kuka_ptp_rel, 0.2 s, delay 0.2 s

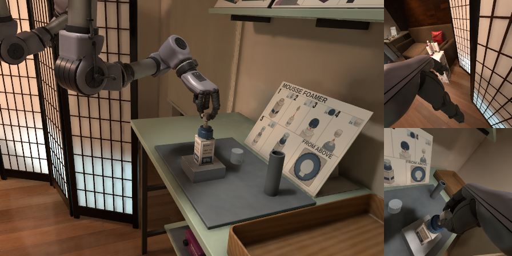R joints -11 -3 105 -47 -96 92, 316 -380 212, 1 -12 -99, -12 -99 12, 14, tips 15 31 124, 22 61 125, 5 59 125, -12 43 56, -28 41 51. L joints 3 7 117 -35 -106 95, 410 416 344, 34 7 -94, 21 -98 0, 96, tips 15 12 123, 26 -105 124, 5 -106 125, -16 -106 122, -40 -102 103. Torso joints 716. Base. Camera -448 -784 495, 80 48 -36, 53 -85 6

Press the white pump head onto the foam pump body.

R: PTP_REL {A1 -0.02, A2 0.03, A3 -0.07, A4 0.04, A5 0.05, A6 0.07}
R: GRIP(0.0)
